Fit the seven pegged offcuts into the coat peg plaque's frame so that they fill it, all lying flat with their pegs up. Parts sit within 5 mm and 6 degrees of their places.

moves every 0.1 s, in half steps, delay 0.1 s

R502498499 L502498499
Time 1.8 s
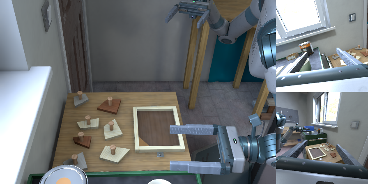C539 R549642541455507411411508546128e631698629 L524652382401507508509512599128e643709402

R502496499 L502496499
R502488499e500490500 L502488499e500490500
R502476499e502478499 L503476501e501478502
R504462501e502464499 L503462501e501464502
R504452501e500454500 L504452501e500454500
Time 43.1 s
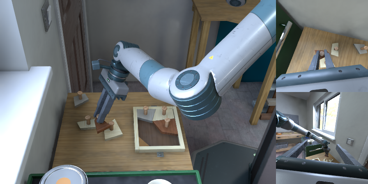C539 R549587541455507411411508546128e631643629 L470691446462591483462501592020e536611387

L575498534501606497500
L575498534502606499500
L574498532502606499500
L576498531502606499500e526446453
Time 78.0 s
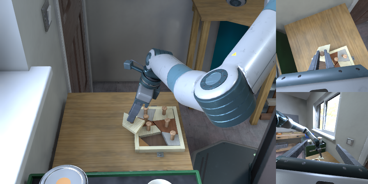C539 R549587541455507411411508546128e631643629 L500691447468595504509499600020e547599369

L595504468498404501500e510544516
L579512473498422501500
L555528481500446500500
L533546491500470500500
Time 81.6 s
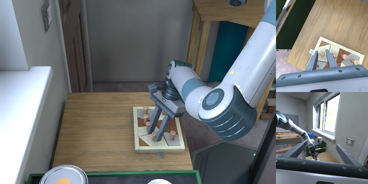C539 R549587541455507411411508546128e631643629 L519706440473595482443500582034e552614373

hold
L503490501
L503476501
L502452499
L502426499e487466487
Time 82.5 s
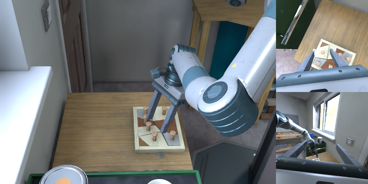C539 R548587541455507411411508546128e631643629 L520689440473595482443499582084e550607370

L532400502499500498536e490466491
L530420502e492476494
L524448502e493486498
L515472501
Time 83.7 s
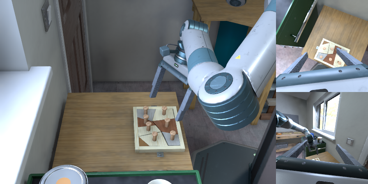C539 R549587541455507411411508546128e631643629 L526671440474595482443500582128e549600368

hold
hold
hold
hold
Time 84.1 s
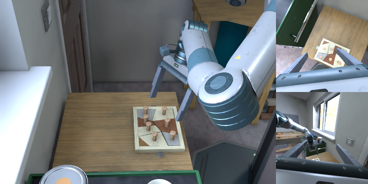C539 R549587541455507411411508546128e631643629 L526671440474595482443500582128e549600368

done
